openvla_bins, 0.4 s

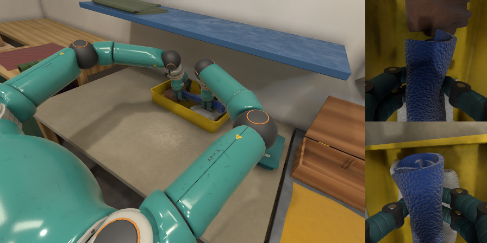R 134 -75 824, 25 42 87, -56 80 -23, 20, tips 0 -22 146, 12 15 147, -12 16 147. L 13 -129 897, 24 42 87, 56 -79 23, 20, tips 0 22 145, 12 -15 146, -12 -15 146. Base. Camera 1342, 10 -77 -62

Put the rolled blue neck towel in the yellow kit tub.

136 133 149 118 122 134 35 128 128 128 128 128 128 128 128 128 135 139 154 118 121 134 37 128 128 128 128 128 128 128 128 128 128 128 128
